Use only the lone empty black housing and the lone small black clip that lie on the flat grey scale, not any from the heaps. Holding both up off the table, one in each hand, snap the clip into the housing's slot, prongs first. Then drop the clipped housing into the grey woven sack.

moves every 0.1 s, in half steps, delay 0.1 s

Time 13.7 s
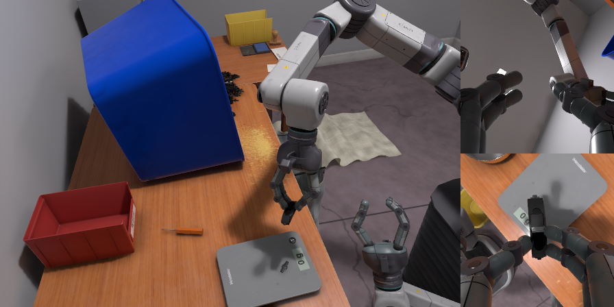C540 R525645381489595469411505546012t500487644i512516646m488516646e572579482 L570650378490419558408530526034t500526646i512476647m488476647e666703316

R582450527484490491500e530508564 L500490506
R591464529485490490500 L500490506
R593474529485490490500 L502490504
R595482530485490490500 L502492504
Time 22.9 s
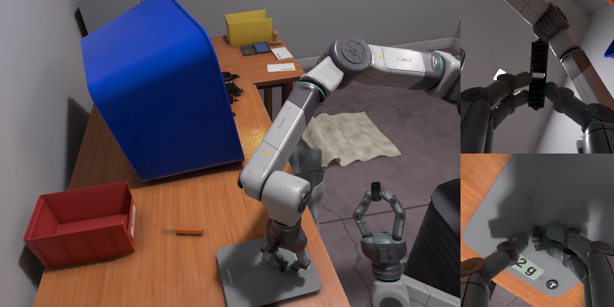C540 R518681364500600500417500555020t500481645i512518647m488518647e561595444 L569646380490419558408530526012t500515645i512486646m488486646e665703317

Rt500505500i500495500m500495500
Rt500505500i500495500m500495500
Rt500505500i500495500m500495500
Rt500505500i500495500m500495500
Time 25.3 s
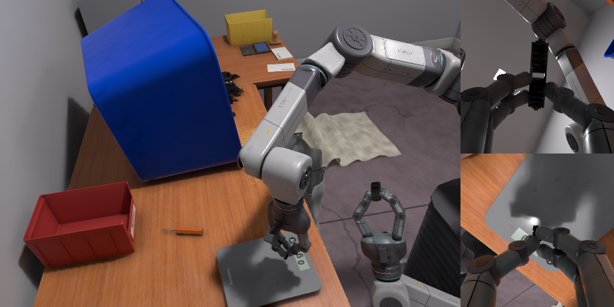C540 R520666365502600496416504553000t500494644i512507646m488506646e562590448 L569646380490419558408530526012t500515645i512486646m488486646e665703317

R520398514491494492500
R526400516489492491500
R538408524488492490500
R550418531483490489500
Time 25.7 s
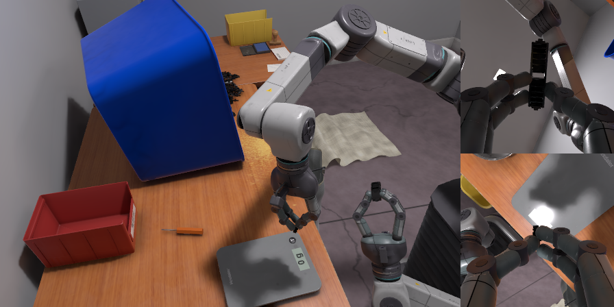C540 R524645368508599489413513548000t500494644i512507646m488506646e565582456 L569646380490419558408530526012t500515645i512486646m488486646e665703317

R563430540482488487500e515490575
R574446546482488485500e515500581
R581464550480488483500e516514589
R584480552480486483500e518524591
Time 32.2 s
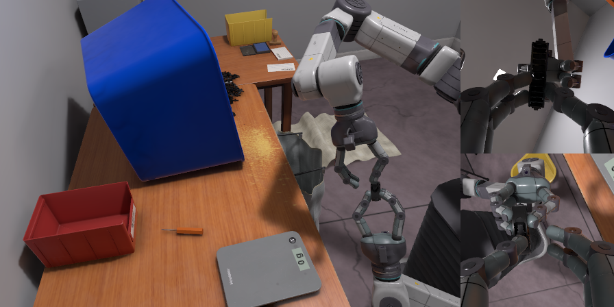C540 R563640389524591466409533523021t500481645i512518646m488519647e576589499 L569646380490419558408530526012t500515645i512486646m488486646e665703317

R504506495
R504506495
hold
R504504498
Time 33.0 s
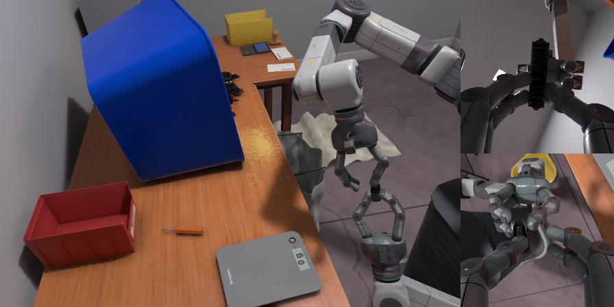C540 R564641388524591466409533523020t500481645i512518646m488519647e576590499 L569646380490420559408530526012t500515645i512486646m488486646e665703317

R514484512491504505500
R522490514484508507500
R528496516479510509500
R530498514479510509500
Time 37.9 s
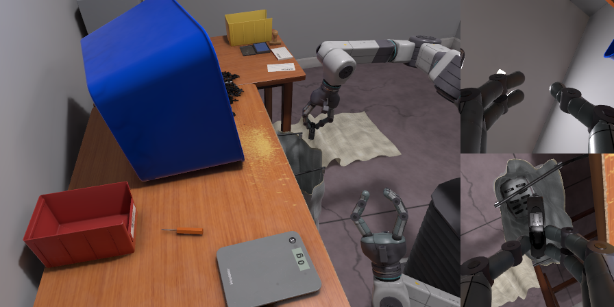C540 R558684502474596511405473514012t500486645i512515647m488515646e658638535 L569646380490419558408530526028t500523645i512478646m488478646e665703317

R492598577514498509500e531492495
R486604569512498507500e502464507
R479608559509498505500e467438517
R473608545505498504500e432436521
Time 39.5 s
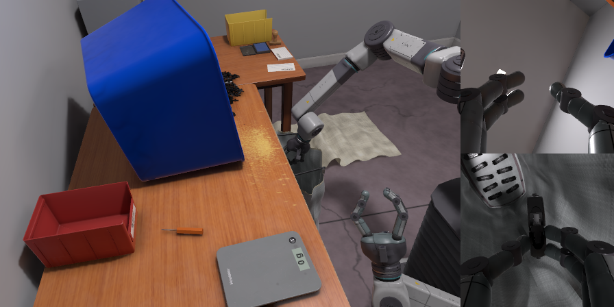C540 R541749529468593519406466509012t500486645i512515647m488515646e621624536 L569646380490419558408530526028t500523645i512478646m488478646e665703317

hold
Rt500513495i500489496m500489496
R501496498t500499500i500499500m500499500
Ri500501500m500501500
Rt500499500i500502500m500502500
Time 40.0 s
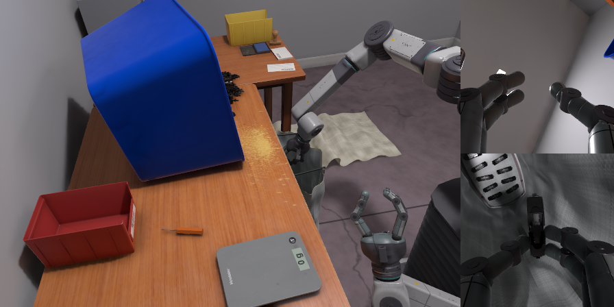C540 R541749528468593519406466509014t500484646i512515647m488515647e620624536 L569646380490419558408530526028t500523645i512478646m488478646e665703317

Rt500499500i500502500m500502500
Rt500498500i500503500m500503500
Rt500493500i500506500m500506500
hold
hold
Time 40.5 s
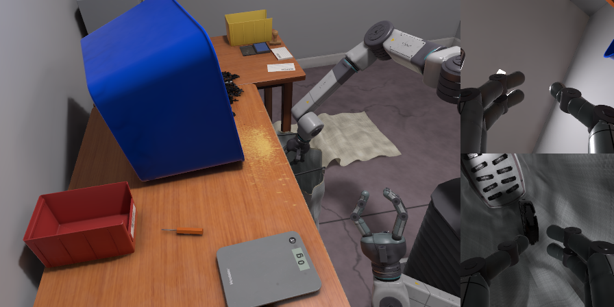C540 R541749528468593519406466509022t500481646i512519647m488519647e620624536 L569646381490419558408530526028t500523645i512478646m488478646e665703317

hold
hold
hold
R505484497
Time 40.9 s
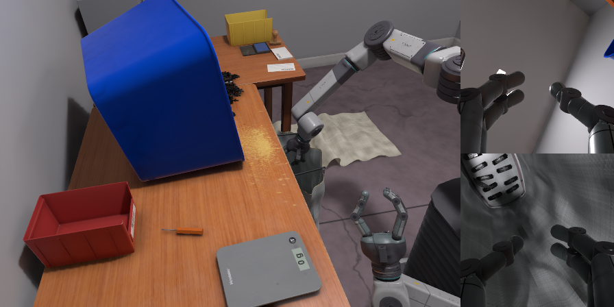C540 R541749528468593519406466509030t500476646i512523647m488523647e620624536 L569646381490419558408530526028t500523645i512478646m488478646e665703317

R512462492
R520438488
R528424485
R531412482
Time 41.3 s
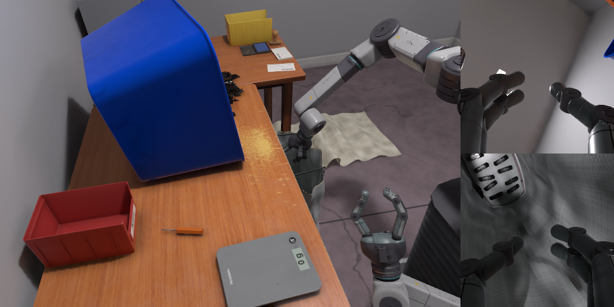C540 R543742527468593519406466509030t500476646i512523647m488523647e627623537 L569646381490419558408530526028t500523645i512478646m488478646e665703317

R532408480
R532406480
R531410482e565498497
R530418483
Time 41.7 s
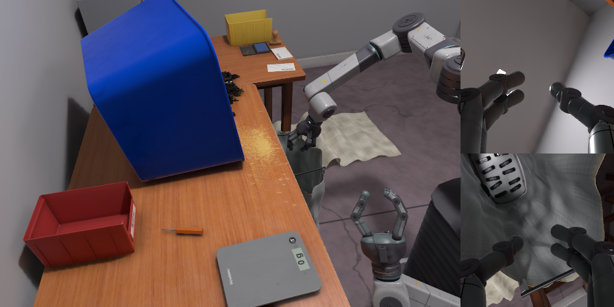C540 R551721523468593519406466509030t500476646i512523647m488523647e649620538 L569646380490419558408530526028t500523645i512478646m488478646e665703317

R527422483
R520444488
R509472495
hold
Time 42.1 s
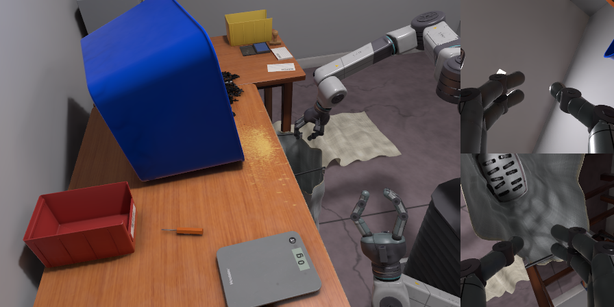C540 R556707520468593519406466509030t500476646i512523647m488523647e657619537 L569646380490419558408530526028t500523645i512478646m488478646e665703317

hold
R501496498
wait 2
R501496498
R501494498
hold
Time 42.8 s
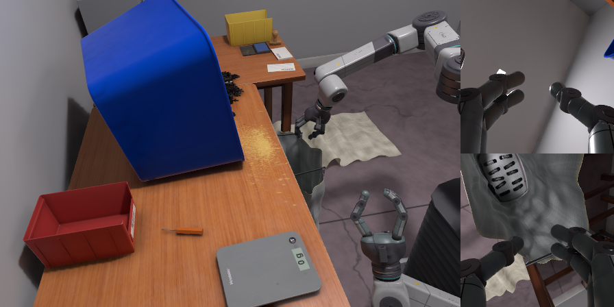C540 R556707520468593519406466509030t500476646i512523647m488523647e657619537 L569646381490419558408530526028t500523645i512478646m488478646e665703317

hold
hold
hold
hold
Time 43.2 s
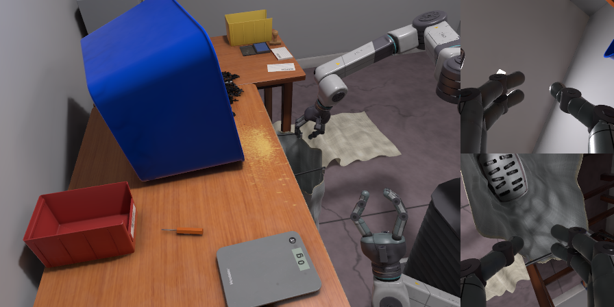C540 R555707520468593519406466509030t500476646i512523647m488523647e657619537 L569646380490419558408530526028t500523645i512478646m488478646e665703317

hold
hold
hold
hold
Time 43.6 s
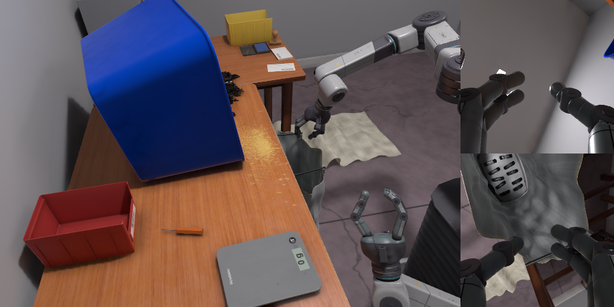C540 R555707520468593519406466509030t500476646i512523647m488523647e657619537 L569646380490419558408530526028t500523645i512478646m488478646e665703317

done
